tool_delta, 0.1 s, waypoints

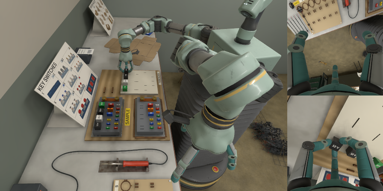R -95 705 973, 0 100 0, 2 0 -100, 25, tips 0 -19 144, 20 9 146, -19 9 145. L 148 401 203, 0 100 0, -21 0 98, 142, tips 0 82 147, 71 -41 147, -71 -41 147. Base. Camera 754, 3 70 72, 100 -4 0

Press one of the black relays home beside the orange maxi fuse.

R501503476500500500485t500504499i488495495m510495495 L500500500500500500500 B500501500
